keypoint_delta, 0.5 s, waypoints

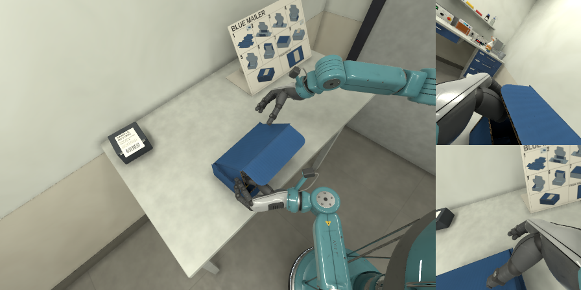R 105 528 481, -63 67 -40, -18 38 91, 95, tips 16 -8 124, 21 102 126, 4 102 125. L 10 565 260, -65 18 74, 75 1 66, 0, tips 15 -38 124, 21 -51 126, 4 -52 125. Base. Camera 675, -8 82 57, 100 10 0

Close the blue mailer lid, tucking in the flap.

R416510435522503491520513476t500500501i500500500m500500500 L499501501501499499501499499t500486495i498513494m500504498 B500500500
